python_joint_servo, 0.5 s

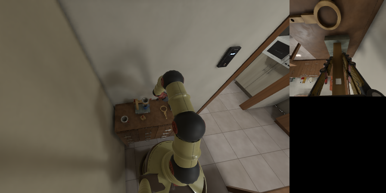R joints -1 34 41 79 -68 50 145, 609 -189 117, 2 -70 -71, 100 4 0, 33. Torso joints 398. Camera 51 184 1020, 59 -7 -81, -11 -99 0
arm.servo_j([-0.009, 0.592, 0.723, 1.378, -1.181, 0.865, 2.538])
arm.gripper.move(0.033)
torso.move(0.398)

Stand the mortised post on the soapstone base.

arm.servo_j([-0.007, 0.591, 0.728, 1.380, -1.191, 0.858, 2.542])
arm.gripper.move(0.048)
